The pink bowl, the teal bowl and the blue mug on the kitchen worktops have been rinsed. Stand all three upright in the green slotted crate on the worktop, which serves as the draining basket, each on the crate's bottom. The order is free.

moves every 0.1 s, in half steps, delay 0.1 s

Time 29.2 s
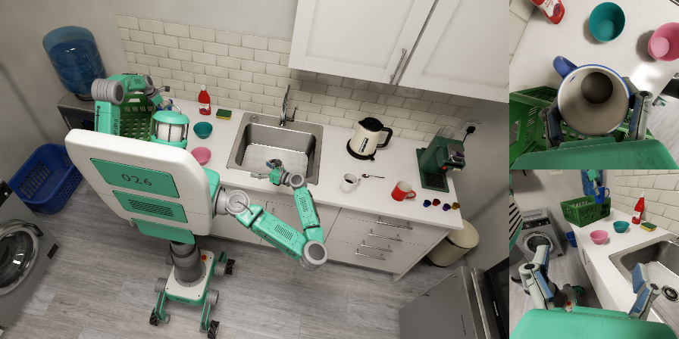C551 R524806496418523553558528577116e579802383 L392807597532592521555499417082e365715512

hold
hold
hold
L490494499
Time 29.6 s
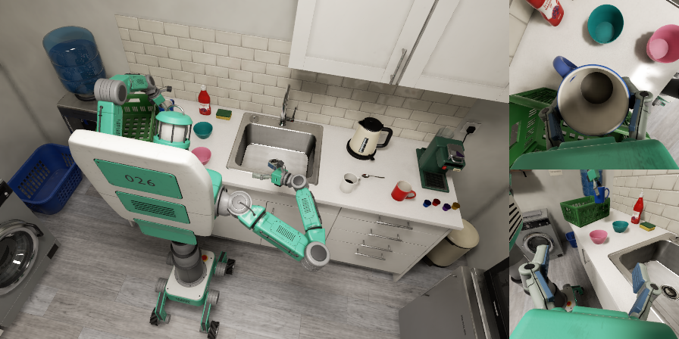C551 R525806496418523553558528577116e579802383 L393807597532592521555500417082e365715513

L473486507500498500500
L453476520500496500500
L429466531500490500500
L411460541500486500500
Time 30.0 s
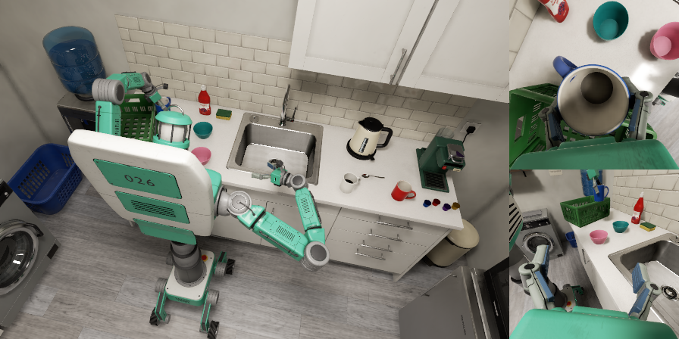C551 R525806496418523553558528577116e579802383 L385803601531593521558499418082e362715513

L400458544502484499500
L397460545502484501500
L397466545500482500500
L399472546500482500500
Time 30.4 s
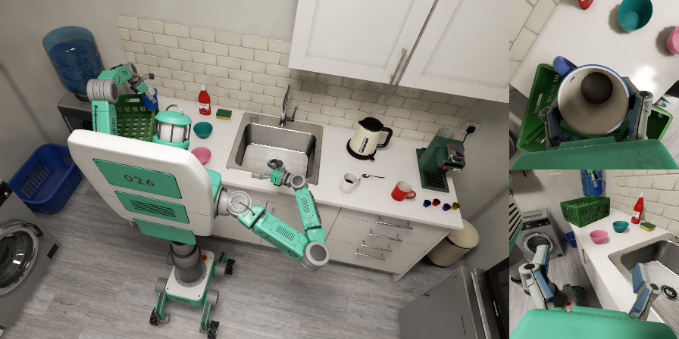C551 R525806496418523553558528577116e579802383 L365796611529592525567499426082e355718517

L397492545502484501500
L402512543502486501500
L427532529
L458540517
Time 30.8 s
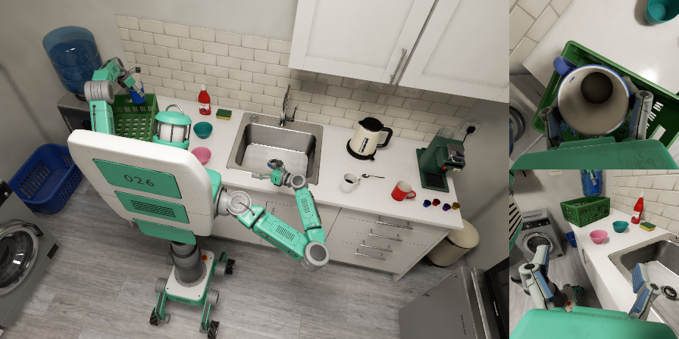C551 R525806496418523553558528577116e579802383 L346798620526592528574499432082e347726524

L484528504
hold
hold
hold
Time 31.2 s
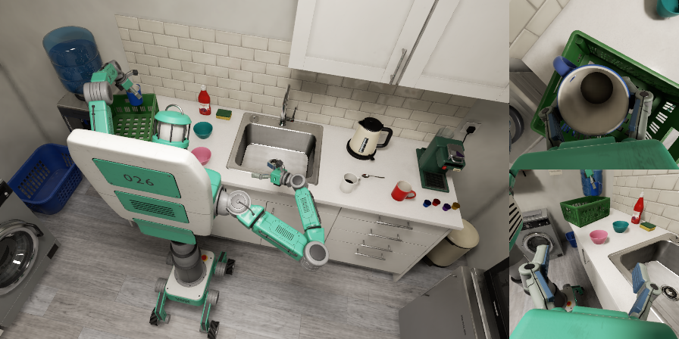C551 R525806496418523553558528577116e579802383 L344802621526592528574500432082e346728525

hold
hold
L501520498
L502546499500498500500
L502578499
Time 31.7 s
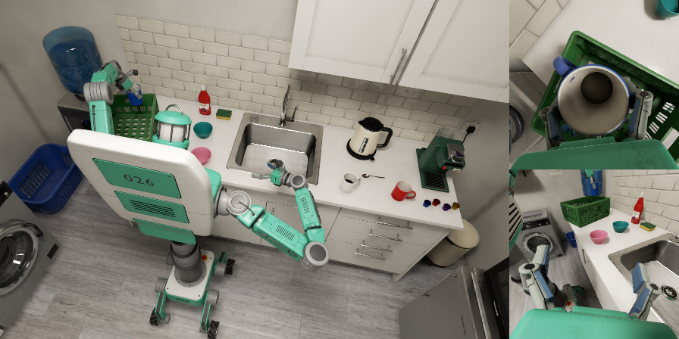C551 R525806496418523553558528577116e579802383 L345805621526592528574500432082e346730526

L502592499
L501604498
L501604498
L499600498
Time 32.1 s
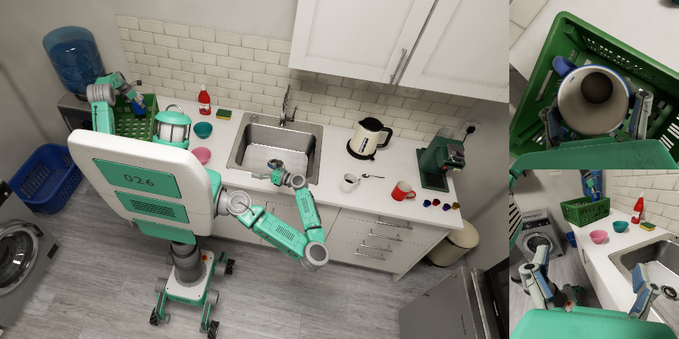C551 R525806496418523553558528577116e579802383 L346825621526592528574500433082e344738532

L499592496
L499572496
L499552498
L499536498
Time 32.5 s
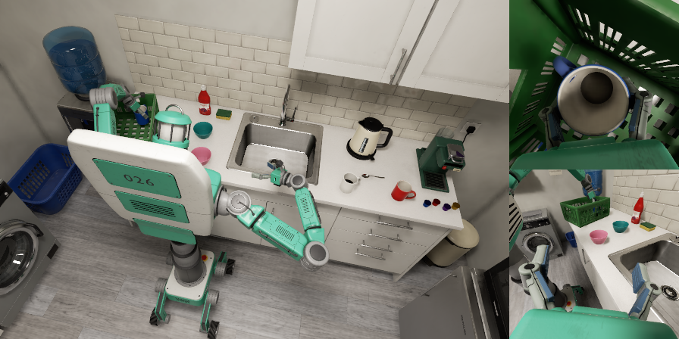C551 R525806496418523553558528577116e579802383 L346843621526592528574500433082e343746536

L499526498
L499514496
L499502498
hold
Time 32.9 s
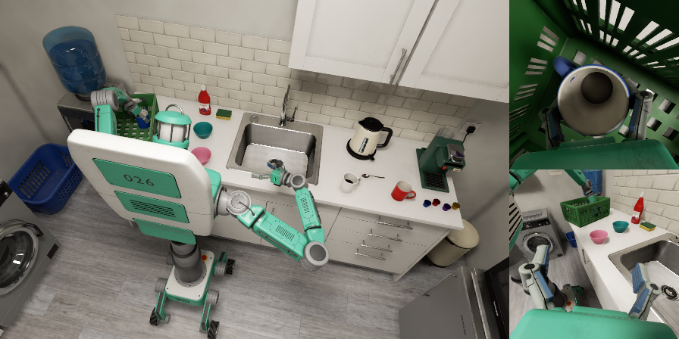C551 R525806496418523553558528577116e579802383 L346849621526592528574500433082e342749538

hold
L499496498500500500511
hold
hold
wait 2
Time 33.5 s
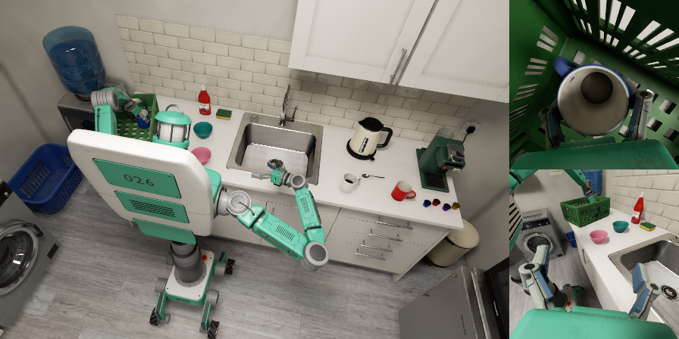C551 R525806496418523553558528577116e579802383 L346849621526592528574500433096e342749538

hold
hold
hold
hold
L497478497e493492494
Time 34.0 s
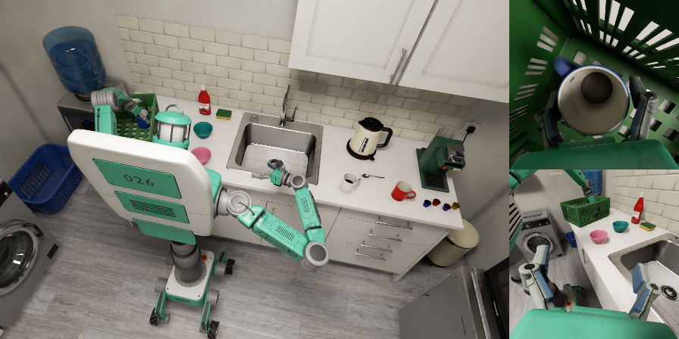C551 R525806496418523553558528577116e579802383 L346849621526592528574500433098e342749538

L495456494e495478488
L493430494
L495416490
L496400491
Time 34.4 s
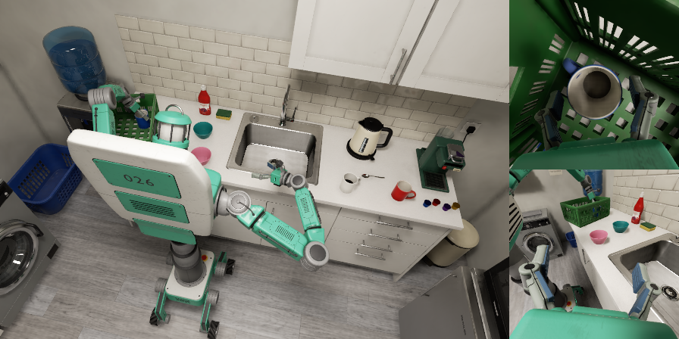C551 R525806496418523553558528577116e579802383 L345837620526592528574500433098e342741534

L502392486
L510388480
L524394474502502499500
L547408466504504499500
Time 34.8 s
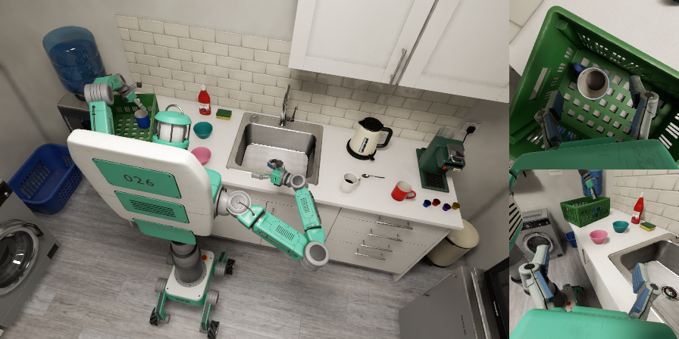C551 R525806496418523553558528577116e579802383 L348815617526592529574500433098e345728525

L568428459509506498500
L586458454511508497500
L595486450512510495493
L597510453514512496500
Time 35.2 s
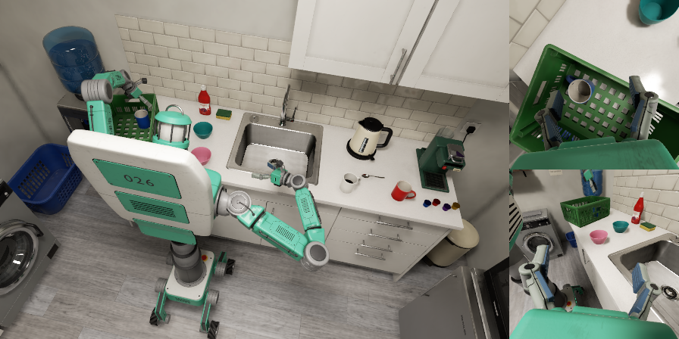C551 R525806496418523553558528577116e579802383 L364806608529589534570504429098e351717515

L596524455516514496484
L594534456516514496500
L596536457516514494490
L595536461518514495500
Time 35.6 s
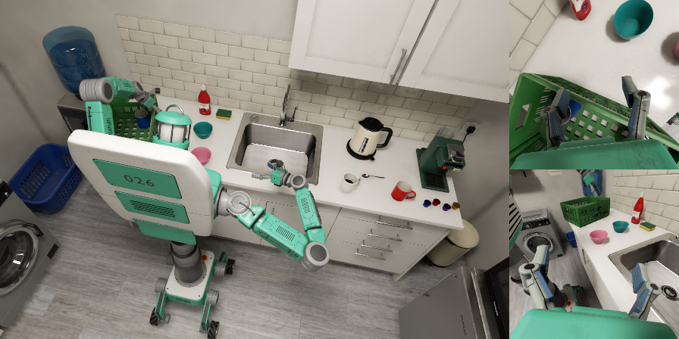C551 R525806496418523553558528577116e579802383 L385812599535584541564511424073e352714511

L596538461518514495491
L596540463518514495500
L597540466516512494491
L596538471514512496500
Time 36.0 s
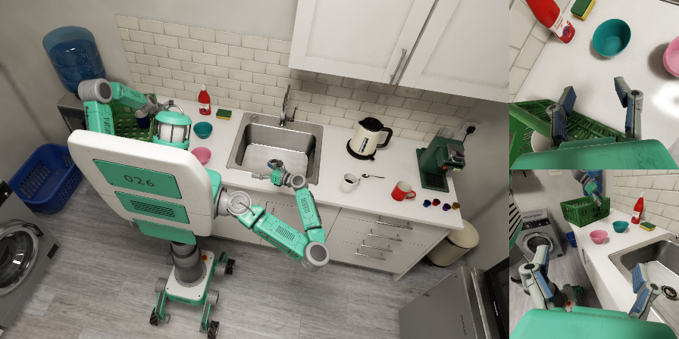C551 R525806496418523553558528577116e579802383 L405821592541578548557519420054e349718516

L599540474514512496492
L601540481514510496500e531548551
L601542488511508497500
L600542493507506498500
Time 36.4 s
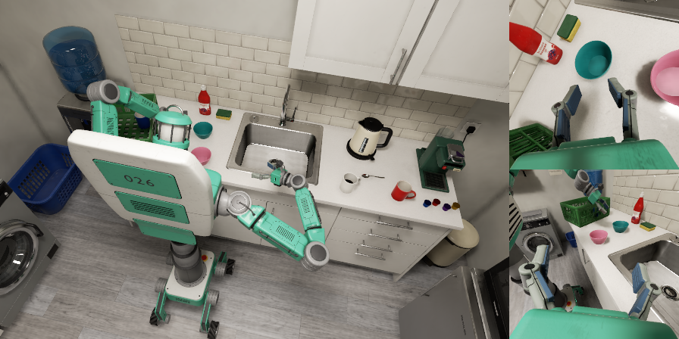C551 R525806496418523553558528577116e579802383 L426829588546572551552525418046e356727526

L595544496
L570544503
L541542510501500498500
L514526508
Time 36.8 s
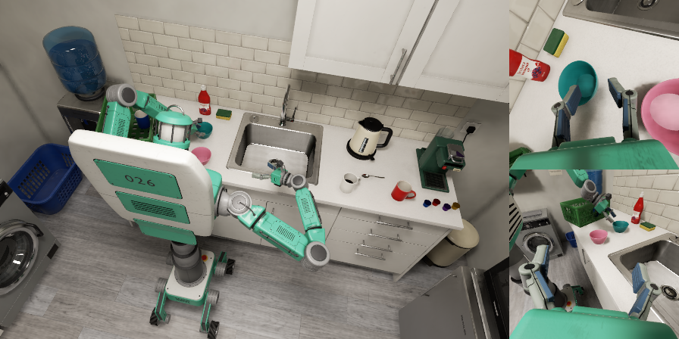C551 R525806496418523553558528577116e579802383 L442839589547572551551526418046e368736532

hold
L496496499
L497496497
L498500499
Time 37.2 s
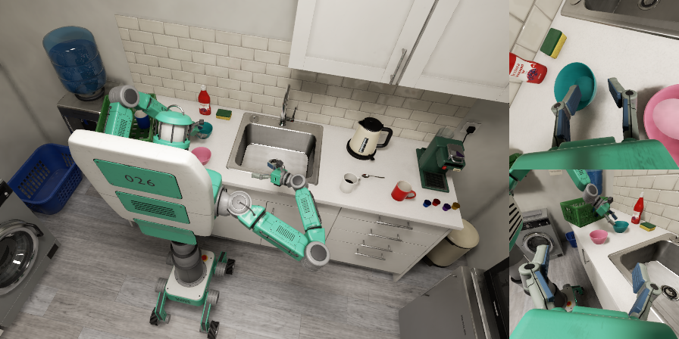C551 R525806496418523553558528577116e579802383 L442840590547571552551526418046e368738533

L502518509
L505538518
L508554523
L509556526502500499460
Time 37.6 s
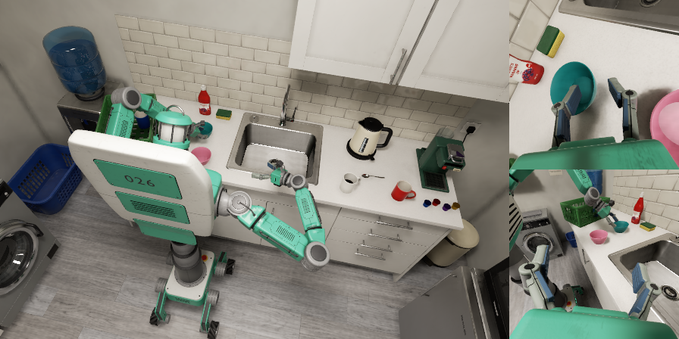C551 R525806496418523553558528577116e579802383 L443847593547572551551526418046e369744537

L508550521502500499460
L506538516500500500460
L502518509
hold
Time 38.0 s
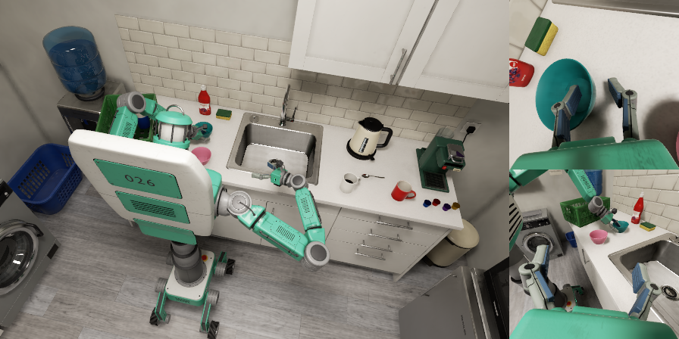C551 R525806496418523553558528577116e579802383 L445856597547571552551526418035e371753541

L497498497500500500465
hold
hold
hold
L499478498
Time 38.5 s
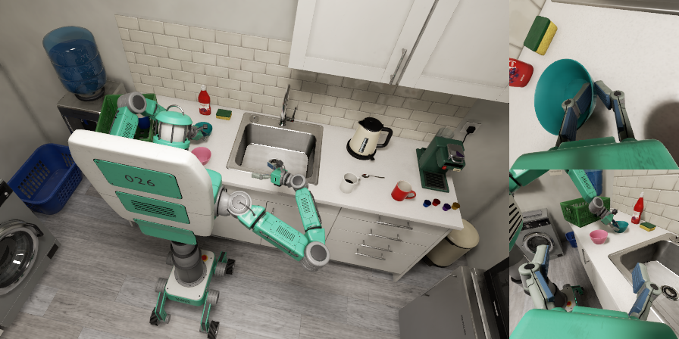C551 R525806496418523553558528577116e579802383 L445856597547572552551526418005e371753541

L497456497
L492430498502498499500
L484418498500496500500
L465410500500492500500
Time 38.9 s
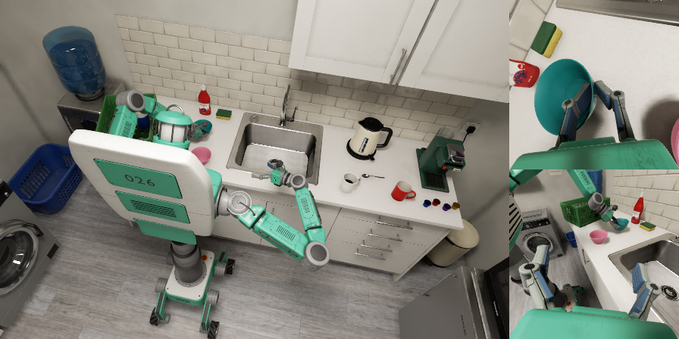C551 R525806496418523553558528577116e579802383 L444847597547571552551526418005e370743536

L442412500500490500500e485422452
L421420500500488500500e467430455
L408428501500488500500e459438455
L403436503500486500500e459444455
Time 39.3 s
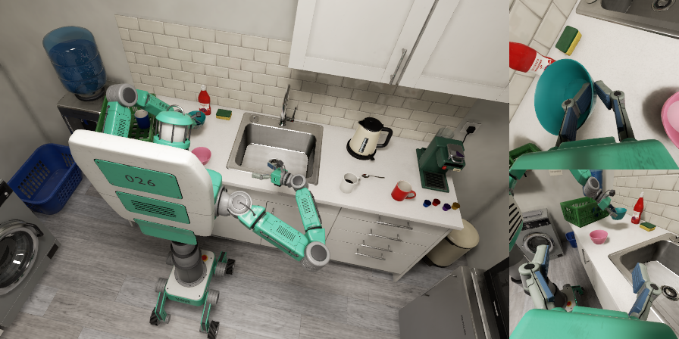C551 R525806496418523553558528577116e579802383 L432830597543571555557526422005e363728527

L402438501500484500500
L404436502500482500500
L404438502500482500500
L403440503500482500500
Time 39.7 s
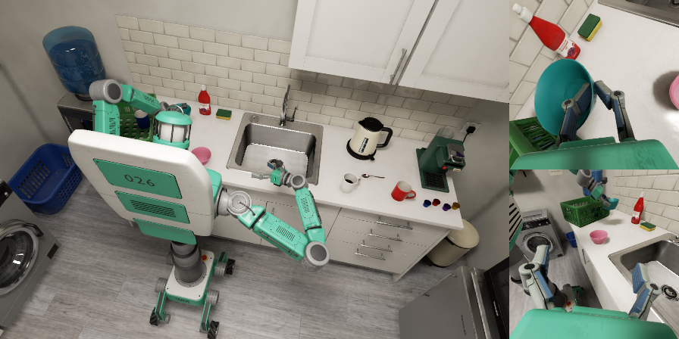C551 R525806496418523553558528577116e579802383 L413818598537571560566526429005e354718516

L401442503499482502500
L397446504499482502500
L397450504500482500500
L394456505500482500500
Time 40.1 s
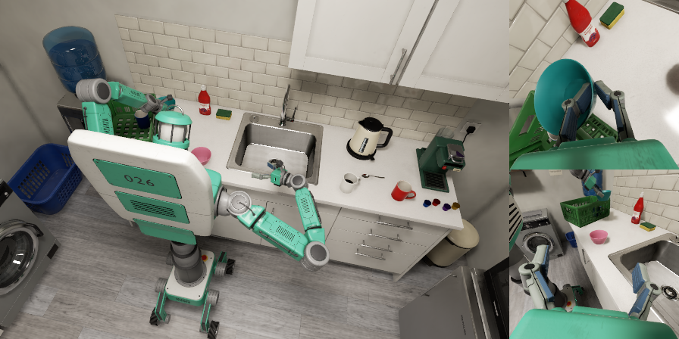C551 R525806496418523553558528577116e579802383 L393807598529571564574525438005e348711506

L390462506500482500500
L390470508501482502500
L389476510501484502500
L388486512500484500500
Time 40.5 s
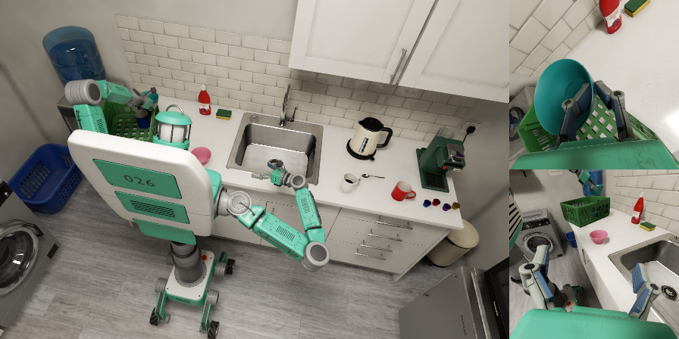C551 R525806496418523553558528577116e579802383 L371800600521571567581526447005e343708499

L386496513500486500500
L386504513500486500500
L388508514500488500500
L390512514500492500500
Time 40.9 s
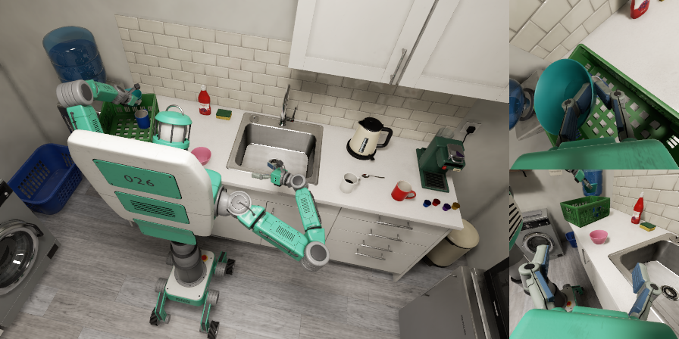C551 R525806496418523553558528577116e579802383 L348799603515571569586525455005e334710498

L394516513501494502500
L421528508
L453536503
L481526501500500500500
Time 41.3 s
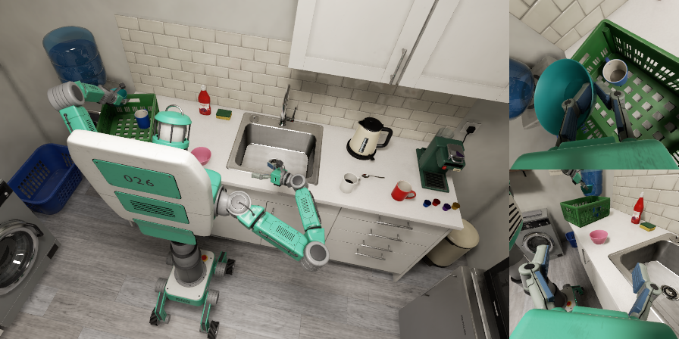C551 R525806496418523553558528577116e579802383 L330804606512571569587526458005e323716501

hold
L501496498
hold
hold
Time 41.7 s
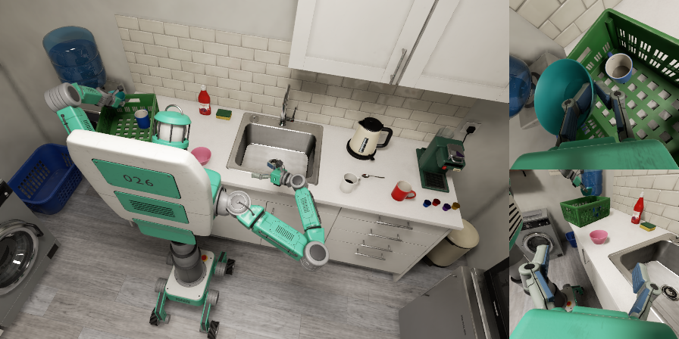C551 R525806496418523553558528577116e579802383 L328807606512571569587526458005e322717501

hold
hold
L501498498
hold
hold
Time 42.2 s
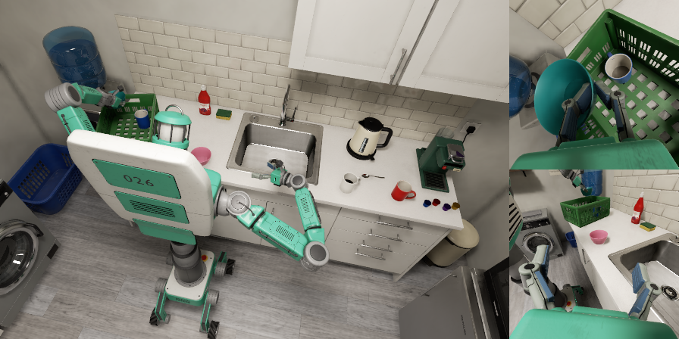C551 R525806496418523553558528577116e579802383 L329807606512571569587526458005e322717501

hold
L499520498
L501546498
L501578498
L498594499
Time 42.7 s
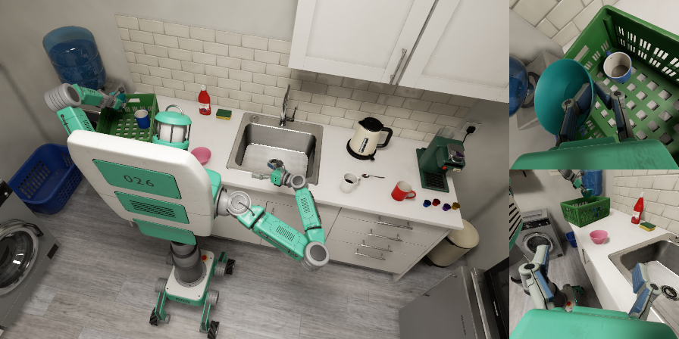C551 R525806496418523553558528577116e579802383 L329813606512571569587526458005e317722504

L499606498
L499606498e448582537
L499600498e457582535
L499590498e460580530
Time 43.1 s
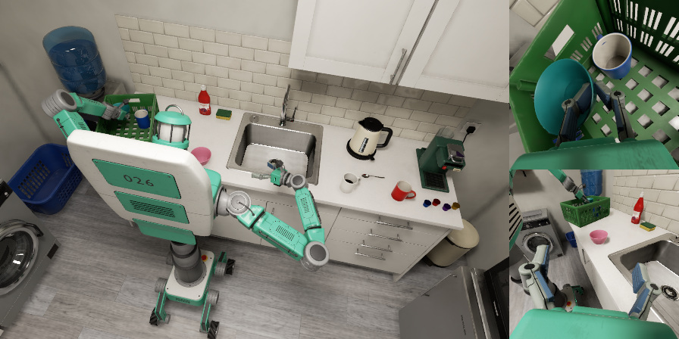C551 R525806496418523553558528577116e579802383 L329835606512571569587526458005e306738512

L499572498e467568522
L499554496e477552514
L501538496e486540513
L501528498e491530510
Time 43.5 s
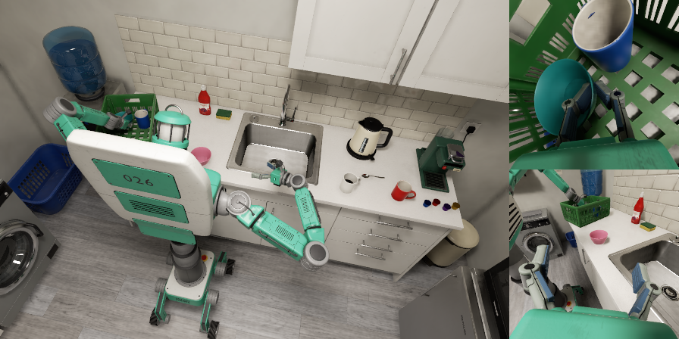C551 R525806496418523553558528577116e579802383 L329850606512571569587526458005e301750515

L501514498e496518507
L499504498e501508504
Le501502502
hold
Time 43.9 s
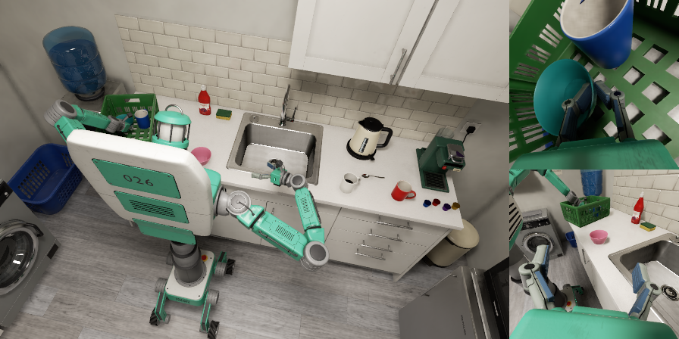C551 R525806496418523553558528577116e579802383 L329853606512571569587526458005e300752516

hold
L501496498500500500520
hold
hold
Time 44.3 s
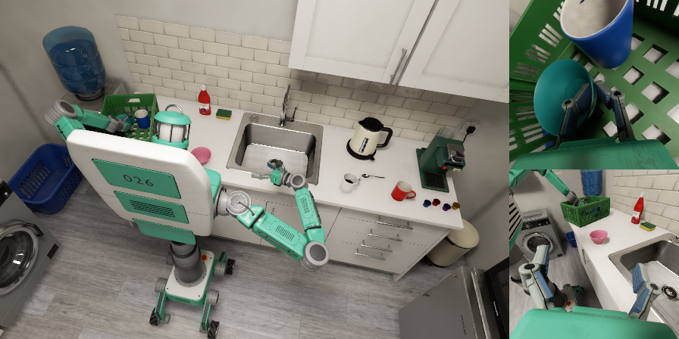C551 R525806496418523553558528577116e579802383 L329853606512571569587526458008e300752516

L499498498
hold
hold
hold
hold
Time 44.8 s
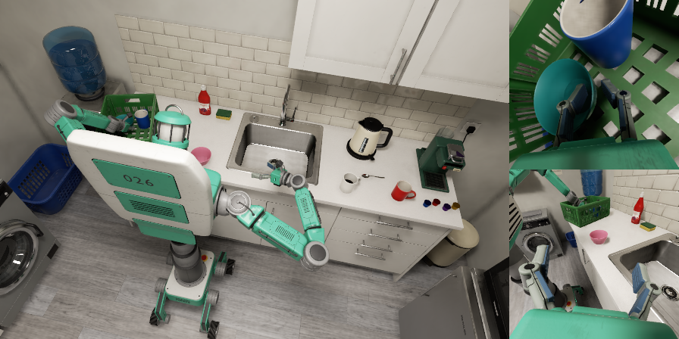C551 R525806496418523553558528577116e579802383 L329853606512571569587526458026e300752516

L504478495
L510458495
L517432490
L523420486
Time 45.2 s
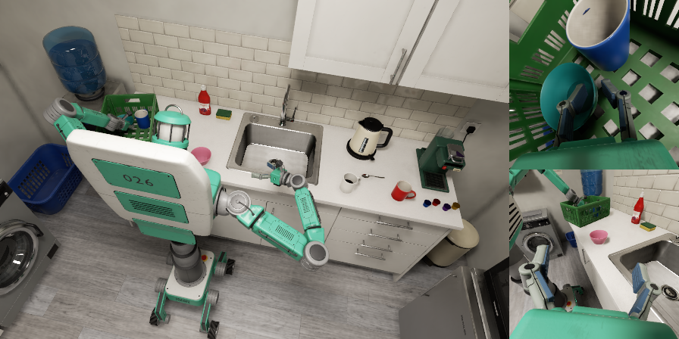C551 R525806496418523553558528577116e579802383 L331846605512571569587526458026e302746514

L533408480
L544402477498502499500
L554404470495504496500
L562412464491506493500
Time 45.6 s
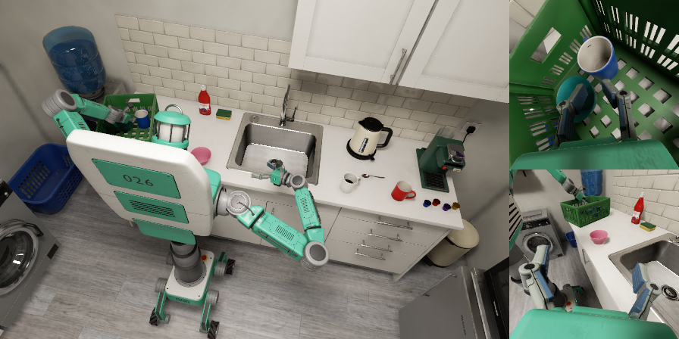C551 R525806496418523553558528577116e579802383 L339828601514572568587524457026e312728508

L572422458488510490500
L579432456486512490500
L587448452486512490500
L593464450484514489504
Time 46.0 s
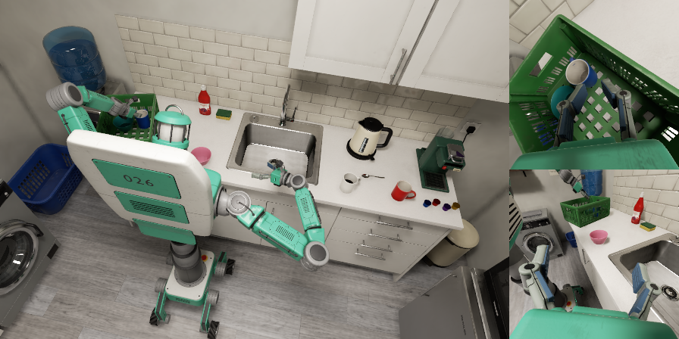C551 R525806496418523553558528577116e579802383 L355814592523576560585515449026e327713500

L597484451485514487500
L599500453484514485508
L601514454484514485500
L598522455484516485504
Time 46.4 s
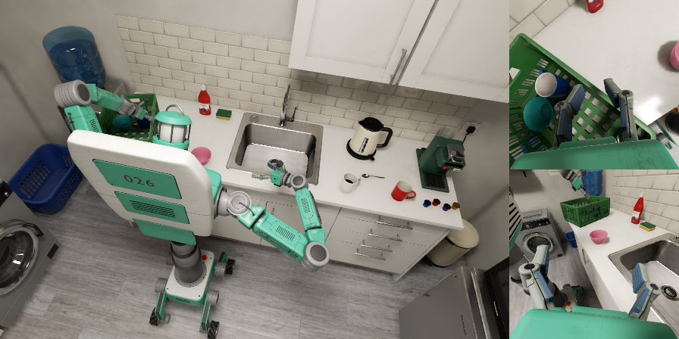C551 R525806496418523553558528577116e579802383 L376813583536580549580501440034e336710500

L598530457484516485500
L595536461485514487504
L595542461485514487500
L593544460487514488504
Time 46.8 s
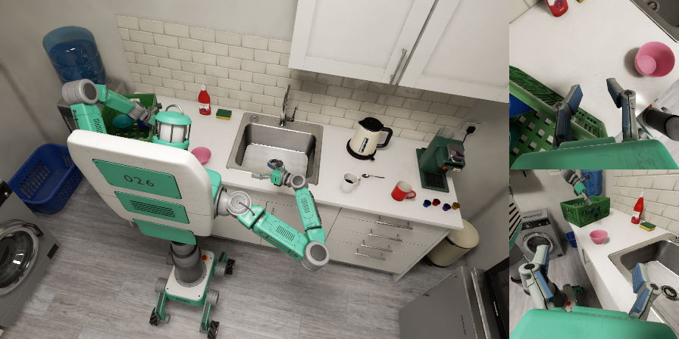C551 R525806496418523553558528577116e579802383 L397821574547581535573487433042e340714508

L592544462487512488500
L592544464489510488500
L591546466492508491500
L584548468494506492500
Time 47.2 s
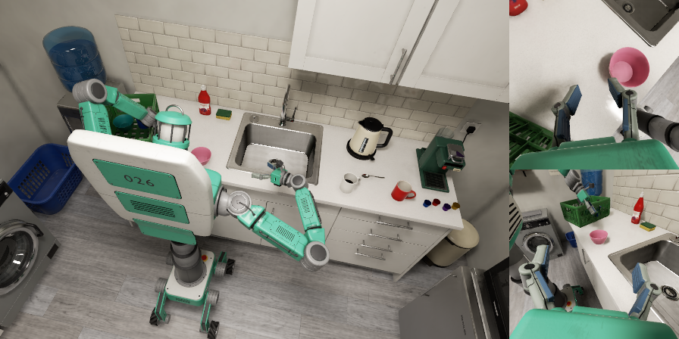C551 R525806496418523553558528577116e579802383 L416831567555580525567476430046e343723519

L563550476
L539546488
L516528496
L502510499
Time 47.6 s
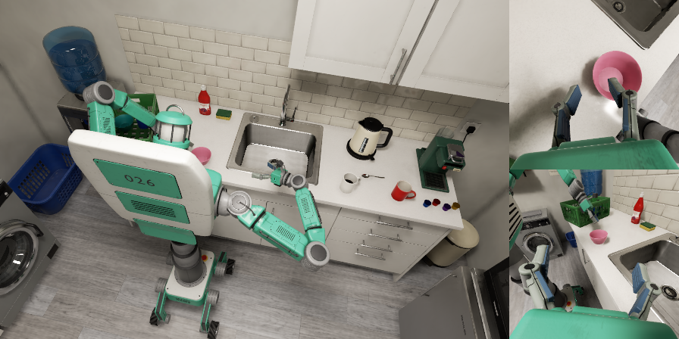C551 R525806496418523553558528577116e579802383 L426840564556579523566474429046e344733529

hold
hold
hold
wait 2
L496498499
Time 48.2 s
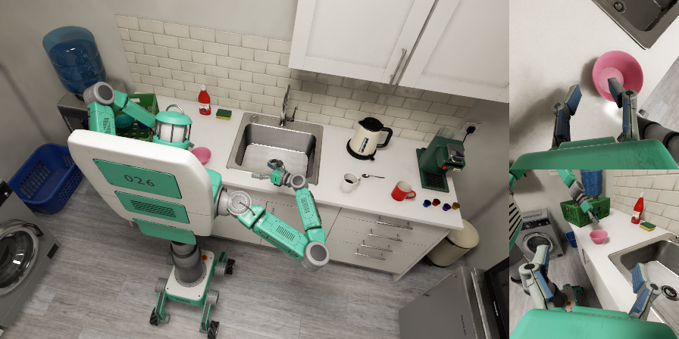C551 R525806496418523553558528577116e579802383 L426840564557579523565474429046e343734529

hold
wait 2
L504518499
L513540499
L520558502500502500500e516560540
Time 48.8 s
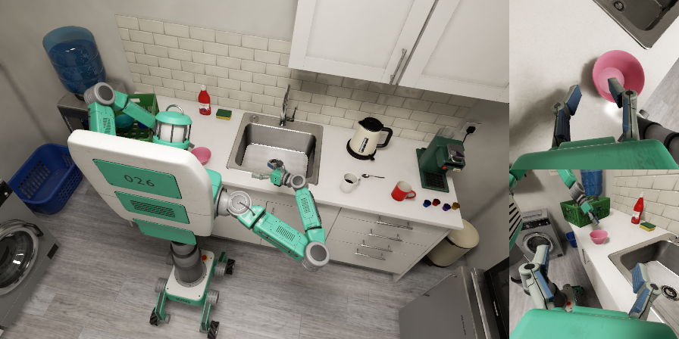C551 R525806495418523553558528577116e579802383 L427844564556579523565474429046e343739532

L522560502500502500460
L521552500500500500460
L516538496500500500460
L507520498502500501460
